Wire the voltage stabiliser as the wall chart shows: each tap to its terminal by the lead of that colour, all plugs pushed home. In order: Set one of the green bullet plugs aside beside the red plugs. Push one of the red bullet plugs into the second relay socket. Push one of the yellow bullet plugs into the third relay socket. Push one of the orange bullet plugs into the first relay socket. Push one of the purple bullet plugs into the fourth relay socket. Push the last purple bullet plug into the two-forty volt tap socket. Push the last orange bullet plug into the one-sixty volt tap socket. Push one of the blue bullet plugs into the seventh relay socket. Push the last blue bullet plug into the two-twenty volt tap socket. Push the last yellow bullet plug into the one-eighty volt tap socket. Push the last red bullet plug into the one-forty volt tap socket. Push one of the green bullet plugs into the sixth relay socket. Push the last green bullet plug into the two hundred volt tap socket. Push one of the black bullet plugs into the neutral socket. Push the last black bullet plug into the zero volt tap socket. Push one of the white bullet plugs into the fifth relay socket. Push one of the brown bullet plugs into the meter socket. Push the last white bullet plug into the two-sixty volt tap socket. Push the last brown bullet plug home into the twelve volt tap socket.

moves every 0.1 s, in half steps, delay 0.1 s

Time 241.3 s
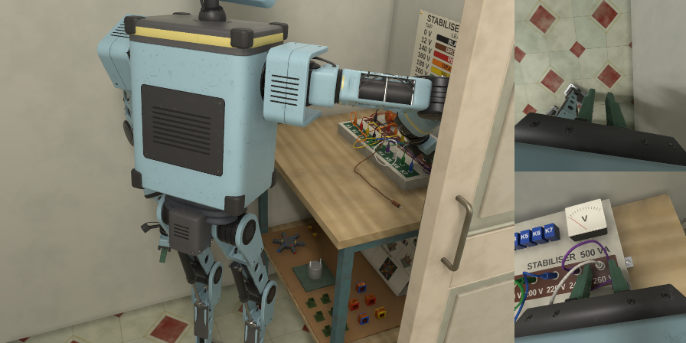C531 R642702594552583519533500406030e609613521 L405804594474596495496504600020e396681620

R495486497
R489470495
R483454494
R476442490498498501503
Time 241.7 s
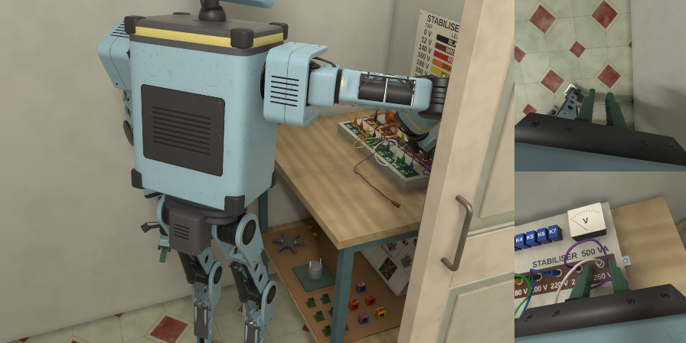C531 R640697593552584518533500406030e608612518 L405804594474596495496504600020e396681620

R470438486497496505503
R463442474492486515512
R453450457487470528500
R443462440478458540508
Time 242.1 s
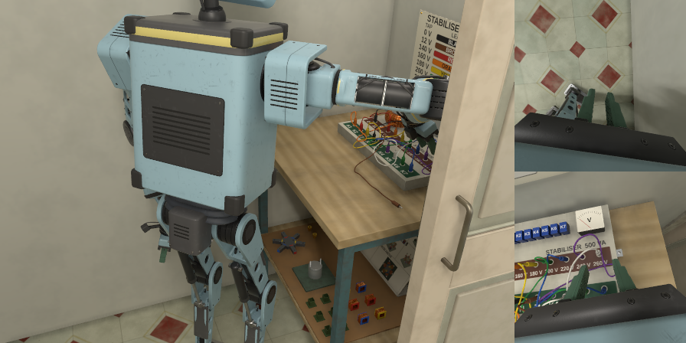C531 R633684589544588519541499409043e606610509 L405804594474596495496504600020e396681619

R438476429470450546500
R434486419463444548500
R433494413457440547500
R434498411450440543500
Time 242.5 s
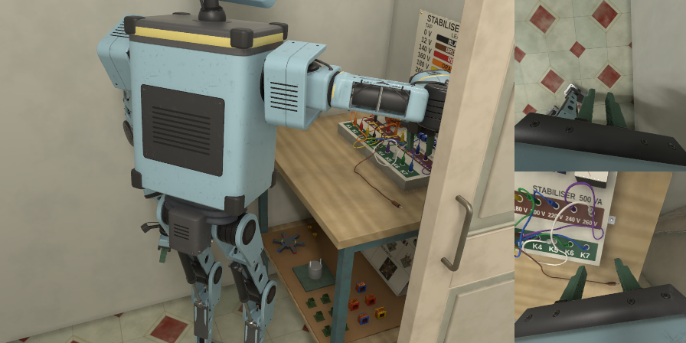C531 R620679573508599507572499431051e602608496 L405804593474596495496504600020e396681619

R437500408446440536500
R441498409443440529500
R446496410441442522500
R457496423447450515500
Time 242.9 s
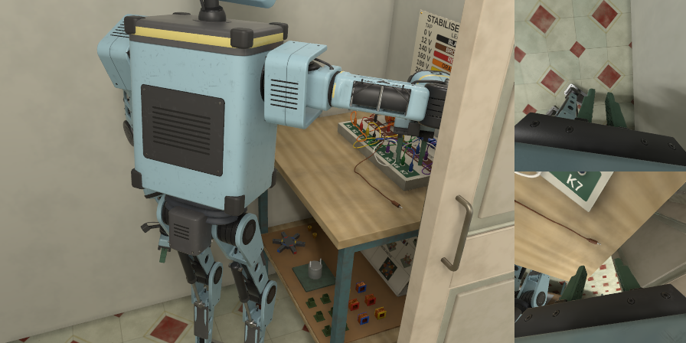C531 R607678553490594467595499470051e602608498 L405804593474596495496504600020e396681619

R472496446461466509500
R484498467476480504500
R491500485489490501500
hold
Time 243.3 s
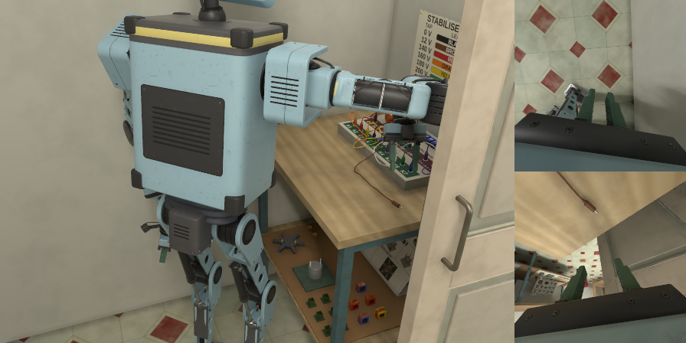C531 R601678543496582443600500492051e604609501 L405804593474596495496504600020e396681619

hold
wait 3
R500502500
hold
hold
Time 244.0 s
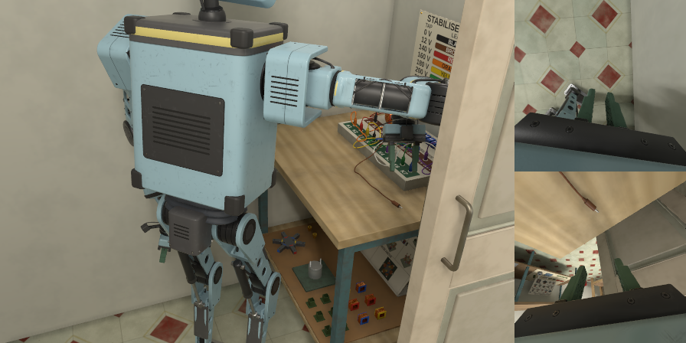C531 R601678543496582443600500493051e604609502 L405804593474596495496504600020e396681619

hold
B499499504
B496496516
R500500500 B491492534
B487488550
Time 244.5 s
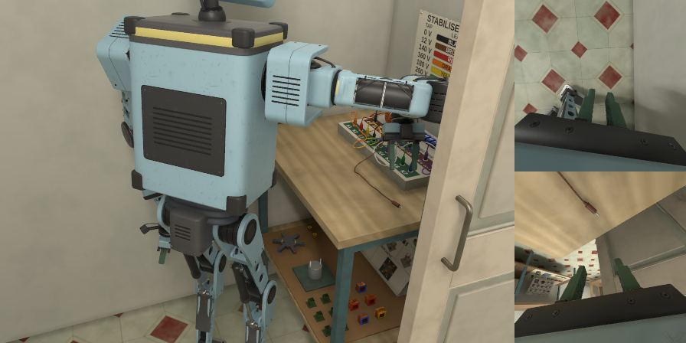C531 R602678546498582443600500496051e605609503 L404804590474596494492504600020e395681617

B485486559
B485486559
B487488552
B490491538
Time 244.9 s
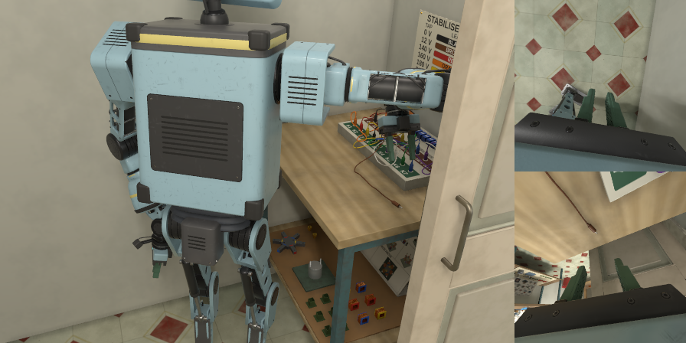C531 R604678560507582443599500513051e615609519 L402804570476596490476504597020e389681597

B495495519
hold
hold
hold
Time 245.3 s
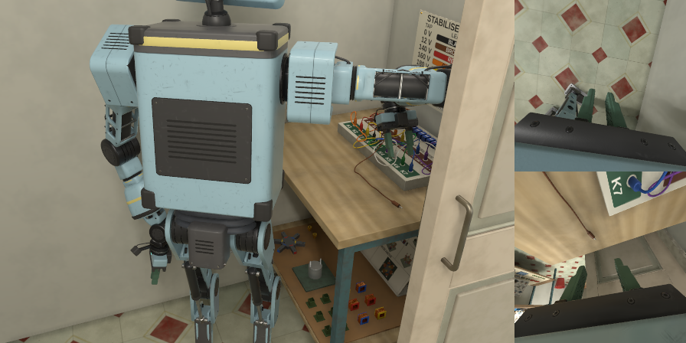C531 R605678565510582444598500518051e618609526 L402803565476596489471504596020e387681588

hold
hold
R497514487492492498500
R494532474484484496500
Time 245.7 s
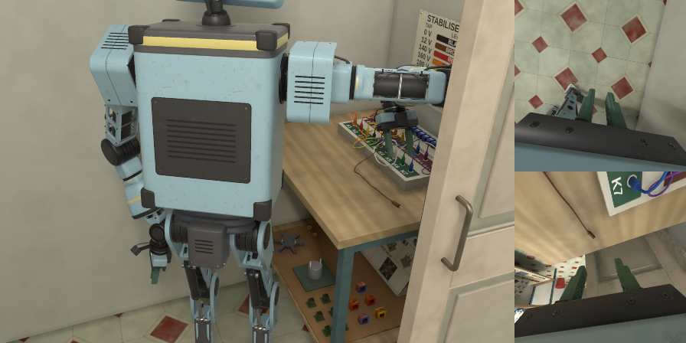C531 R605678565511582444598500519051e618609526 L402804565476596489471504596020e387681588

R488558456473474493500
R487576445468466490500
R487582451469468490500
R490576465479478493500
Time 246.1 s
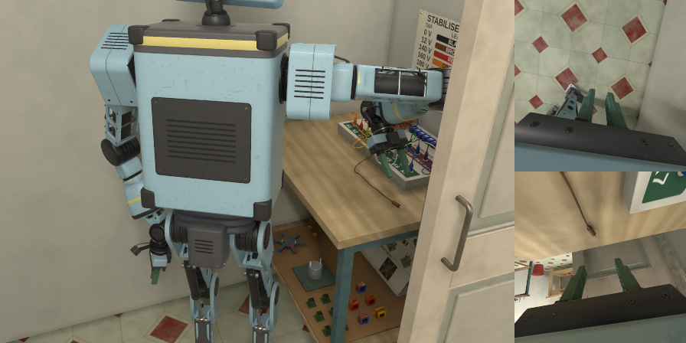C531 R603691555528568432592500539051e618613534 L402804565476596489471504596020e387681588

R494556482489488495500
R500534494
R500516500
hold
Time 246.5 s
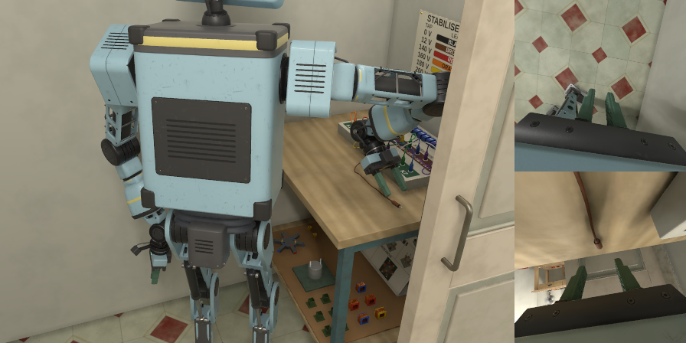C531 R602702552536561429589500545051e617620543 L402804565476596489471504596020e387681588

hold
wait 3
R500498500
hold
hold
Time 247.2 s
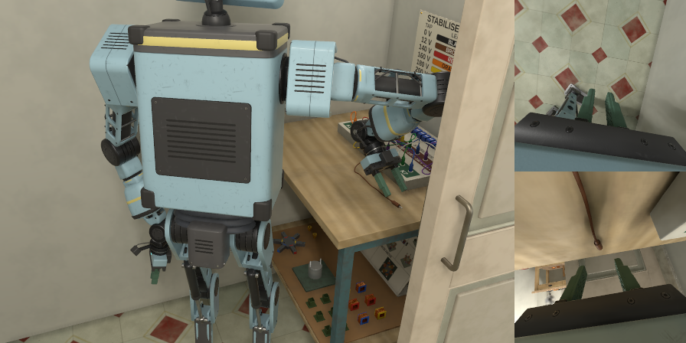C531 R602702552536562430589500545051e617620543 L402804565476596489471504596020e387681588

hold
R502506500499498498467
R504514501495494497500
R503524503493492496500
R503530503493492496500
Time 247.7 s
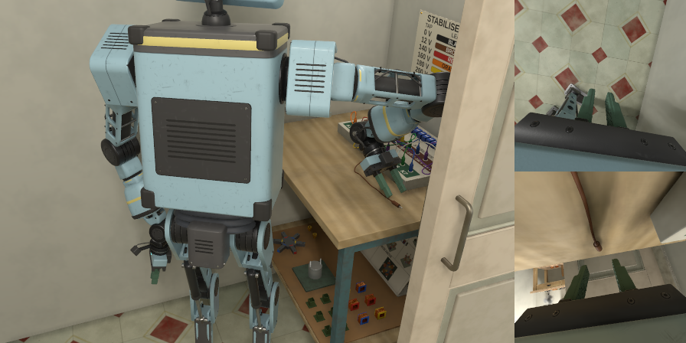C531 R602703552538560429588500547036e617621544 L402804565476596489471504596020e387681588

R504532501495494497500e492516533
R502530500
R500522502
R500516500
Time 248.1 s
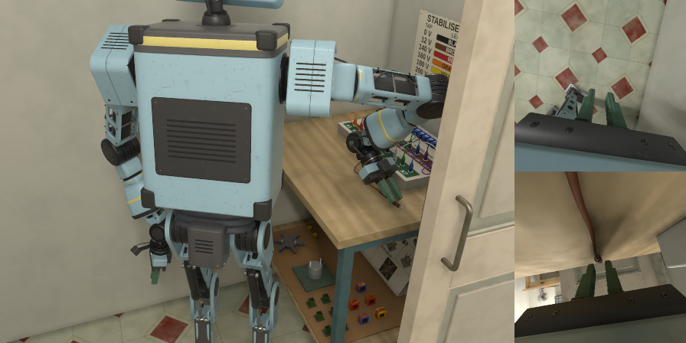C531 R603710552542556429586500551018e615625551 L402804565476596489471504596020e387681588

hold
hold
R498502500500500500482
hold
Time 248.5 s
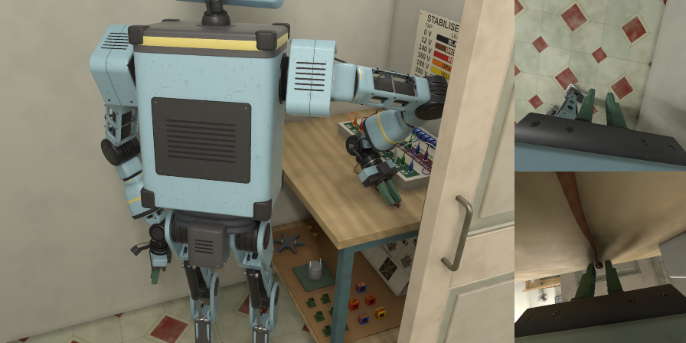C531 R603712552542556429586500551018e615626552 L402804565476596489471504596020e387681588

hold
hold
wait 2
R502492500
R502478500
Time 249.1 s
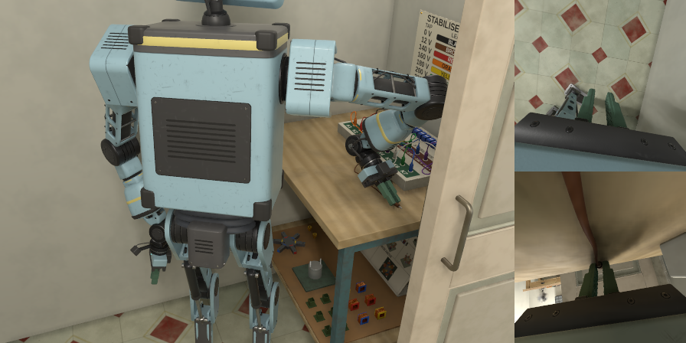C531 R603712552542556428586500550010e614626552 L402804565476596489471504596020e387681588

R501456504501502502500
R499438512503506503500
R500426531511516505500
R500420549516528508500
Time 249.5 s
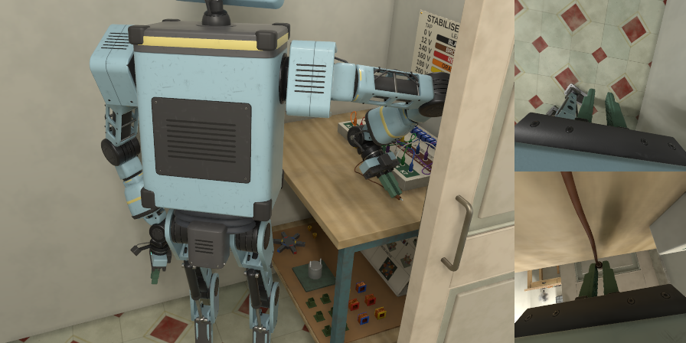C531 R603703553540558429587500549010e616621547 L402804565476596489471504596020e387681588

R501416570524536510500
R501416585531542510500
R500430597535548507500
R502448608540554506500
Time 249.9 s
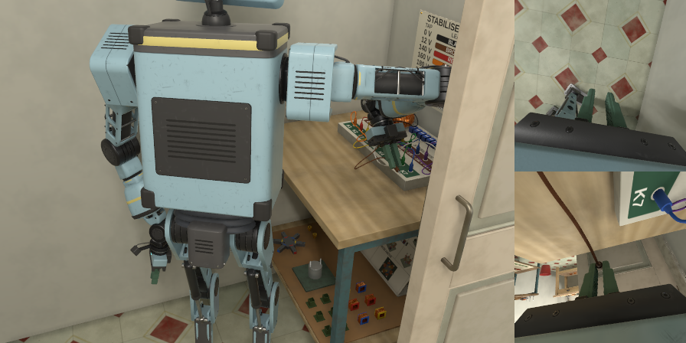C531 R603685568518572433597500526010e618613540 L402804565476596489471504596020e387681588

R505472621545558501500 L500500500
R506492631549562496500
R508502638550564490500e498492526
R512504641551564484500e497492530
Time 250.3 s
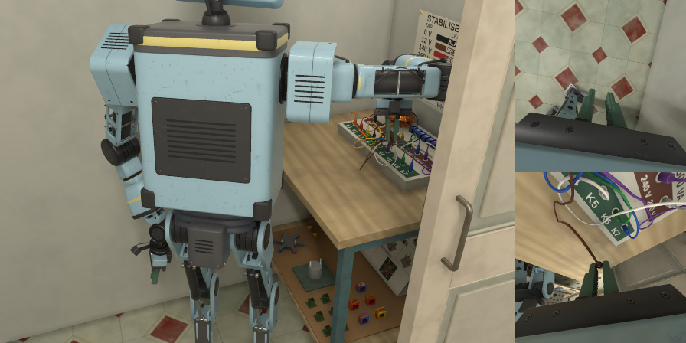C531 R603678593493590458599499483010e618611543 L402804565476596489471504596020e387681588

R516504642550564475500e495496536
R518506641547566470500
R521502639544566466500
R523500638539564460500
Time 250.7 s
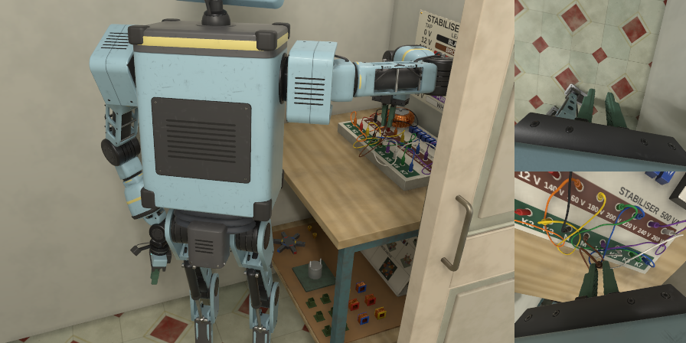C531 R606679623497600495579499439010e617610551 L402804565476596489471504596020e387681588

R525500636532564456500
R524498632528564453500e454506616
R525500622520562452500e435508628
R522504609516556454500e418516628
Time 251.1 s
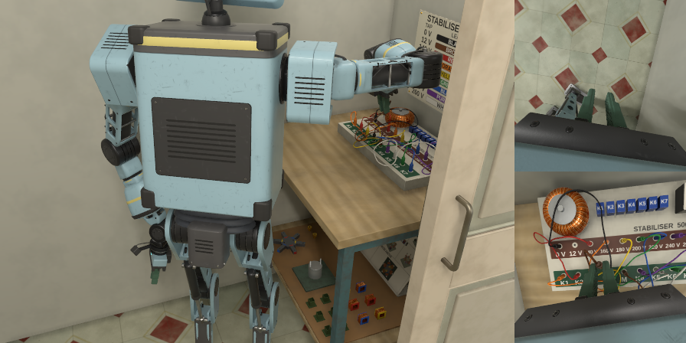C531 R612678652529595512540499409010e610611572 L402804565476596489471504596020e387681588

R515520578509542463500
R509542548504526474500
R505558520501512486500
R502560507
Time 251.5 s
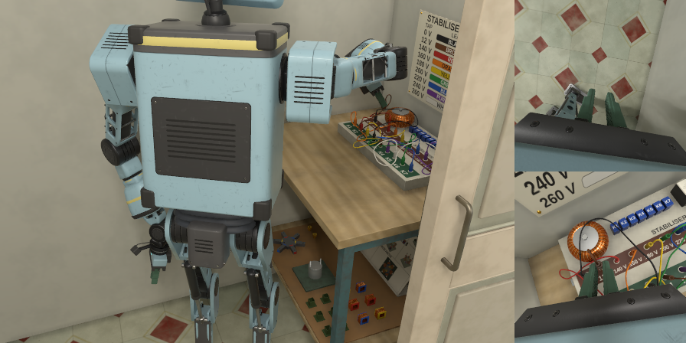C531 R615682669554584505509500400010e594616593 L402804565476596489471504596020e387681588

R500550500
R498534500
R498518500
hold
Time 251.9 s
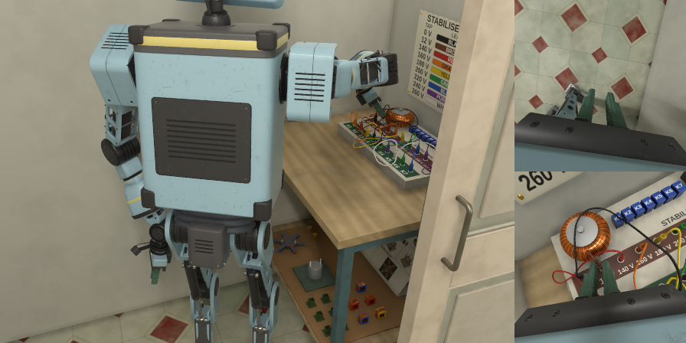C531 R615692670557582504507500400010e590622596 L402804565476596489471504596020e387681588

hold
hold
hold
R500504500500500502500
R500510500501500504500
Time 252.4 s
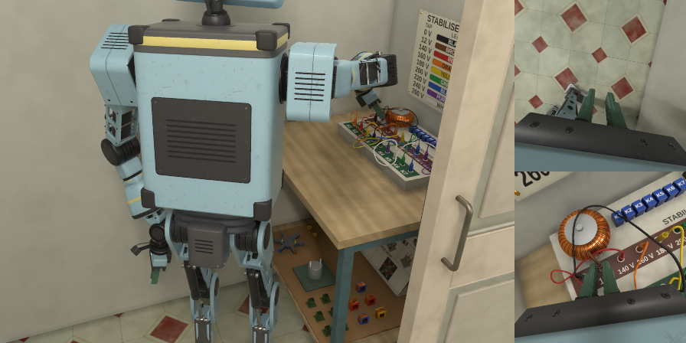C531 R615693670557582504507500400010e589622596 L402804565476596489471504596020e387681588

R500514500
R500514500
R500512500
R500512500
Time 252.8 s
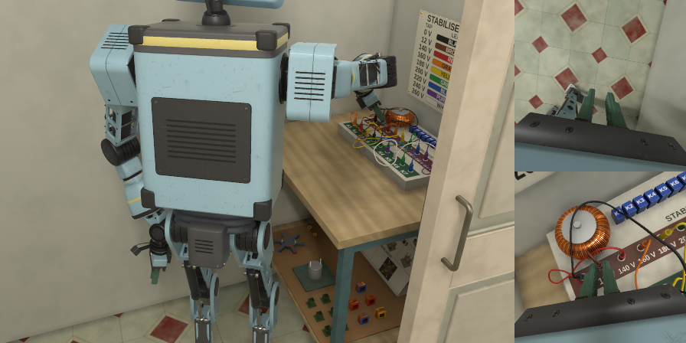C531 R615696670555583505507501400010e589623596 L402804565476596489471504596020e387681588

R500512500
R500512500
hold
hold
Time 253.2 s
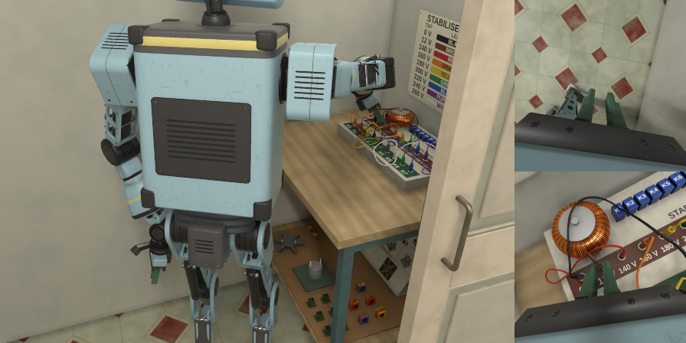C531 R615698670555583504507501400010e588625596 L402804565476596489471504596020e387681588

hold
R500512500
R500520500
R500524500
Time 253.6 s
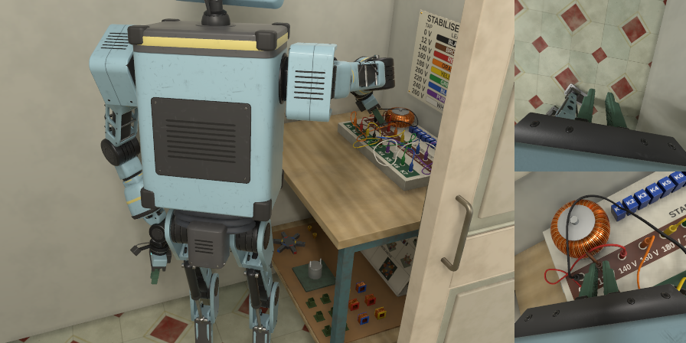C531 R615699670555583505507501400010e588625597 L402804565476596489471504596020e387681588

R500524500
R500524500
R500518500
R500512500
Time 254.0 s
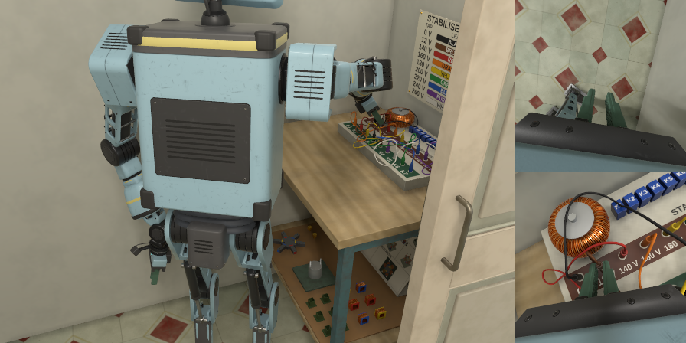C531 R615700670556583505507501400010e587626597 L402804564476596489471504596020e388681588

R500508500
R500506500
hold
hold
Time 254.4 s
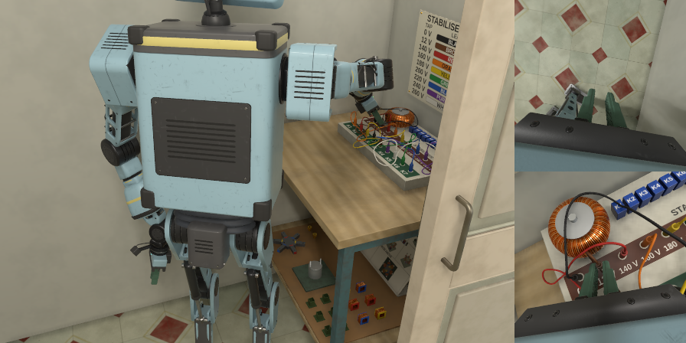C531 R615700670556583504507500400010e587626597 L402804565476596489471504596020e387681588

hold
R500502500
R500500500500500502510
R500498500500500502507
R500498500500496500500
R498498500500484500500
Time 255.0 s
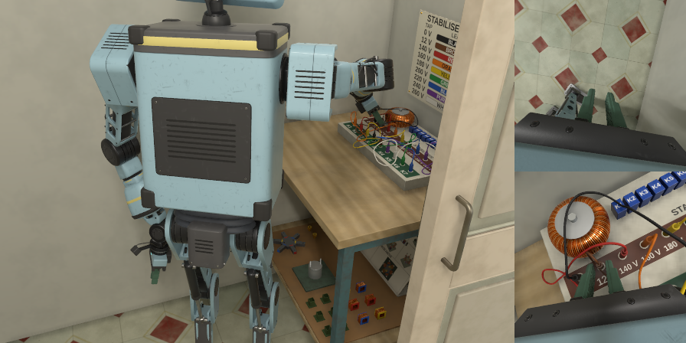C531 R615700670555583504507500400017e588626597 L402804565476596489471504596020e387681588

R498500500500472500500
R500500498500468500500
R500502498500466500500
R500502500500464500500
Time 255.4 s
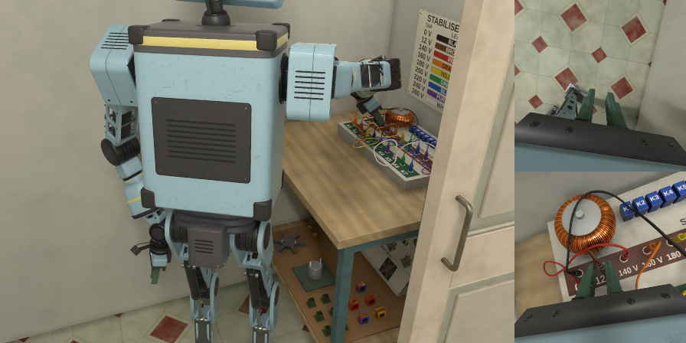C531 R615700670554583514524500403017e593624592 L402803565476596489471504596020e387681588

R500502500500464500500
R500502498498466501500
R500500498498466501500
R500500500500466500500
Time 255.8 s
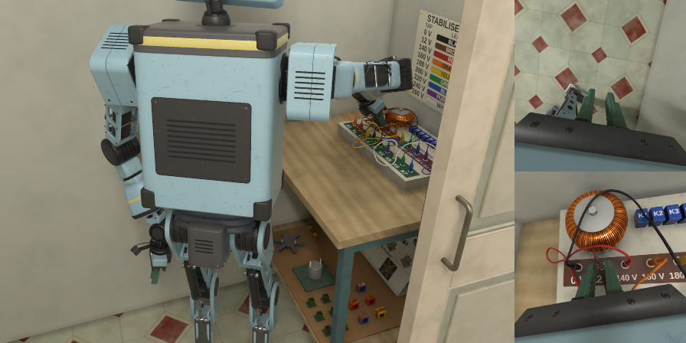C531 R615700670548583527549500413017e599622586 L402804565476596489471504596020e387681588

R500502500500466500500
R502502499500466500500
R502502499500468500500
R500502500500478500500
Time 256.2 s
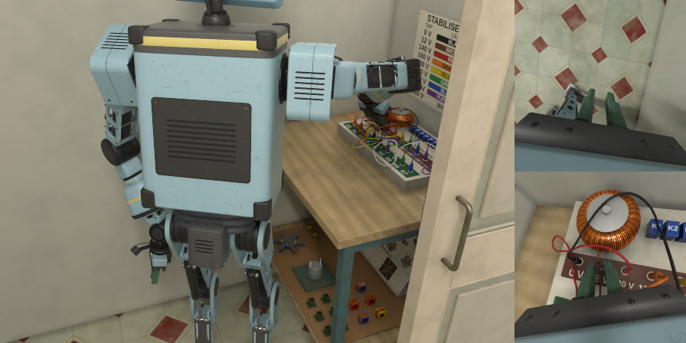C531 R615700670540583538569500428017e603621581 L402804565476596489471504596020e387681588

hold
R500500500
hold
hold
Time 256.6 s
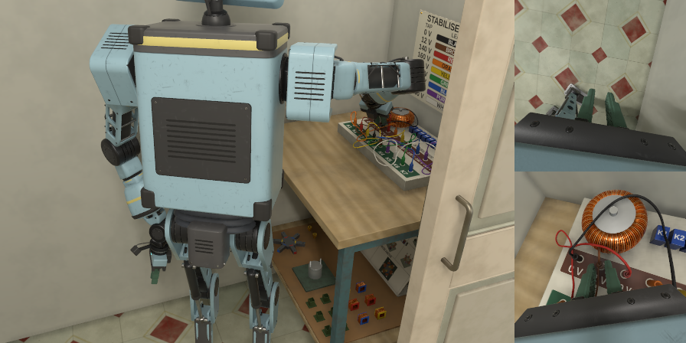C531 R615700670536583542576500435017e605621579 L402804565476596489471504596020e387681588

hold
hold
R500502498
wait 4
R502500500500500500482
hold
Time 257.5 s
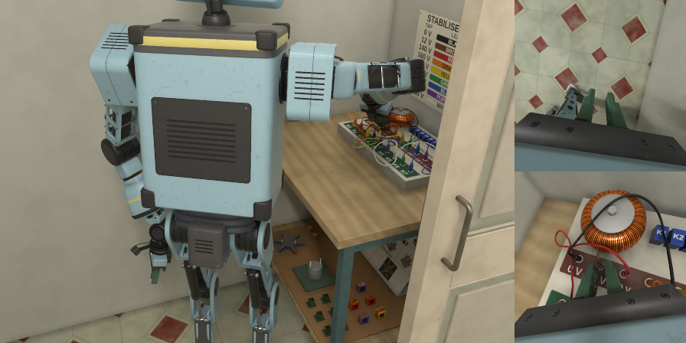C531 R615700669536583542576500435017e605621578 L402804565476596489471504596020e387681588

R500500500
hold
hold
R500496500
R500490500
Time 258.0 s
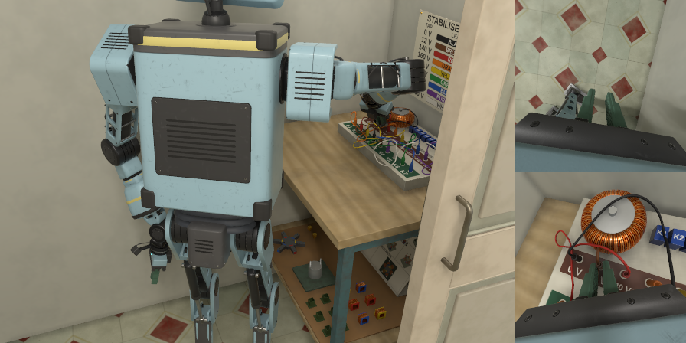C531 R615700670536583542576500435010e605621578 L402804565476596489471504596020e387681588

R500486500
R500482498500502500500
R500480498500506500500
R500486498500512500500
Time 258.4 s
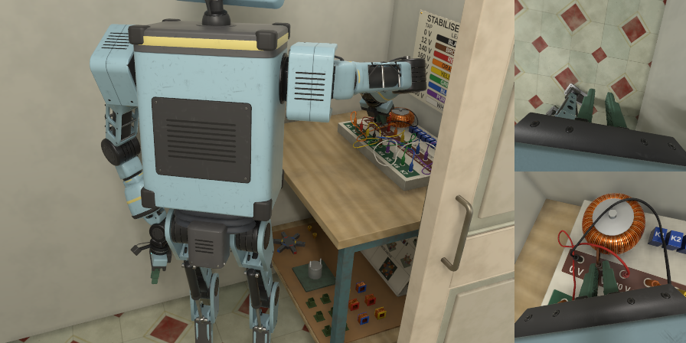C531 R615698670536583542576500435010e605620578 L402803565476596489471504596020e387681588

R498492501500524500500
R500494502500534500500
R500496502500536500500
R498498501500536500500
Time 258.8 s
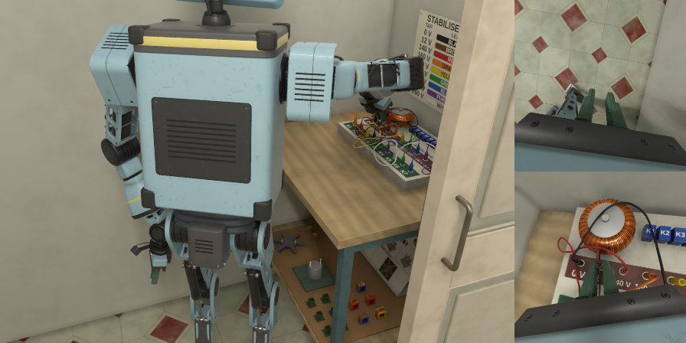C531 R615695670542583535564500423010e604619581 L402804565476596489471504596020e387681588

R498500500500538500500
R500500500500538498500
R500500502500538498500
R498500501500536500500
